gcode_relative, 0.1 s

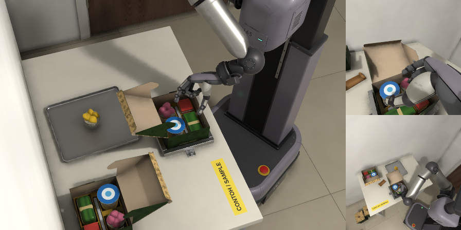R 457 16 129, 68 7 -73, 14 -99 3, 38, tips 13 4 105, 12 74 106, 5 37 62, -8 34 55. Base. Camera 1173 498 1311, -46 -34 -82, -64 77 4

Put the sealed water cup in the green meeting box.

G91 G1 X-7.6 Y5.0 Z14.9 A0.9 B1.4 C0.7 S38.9
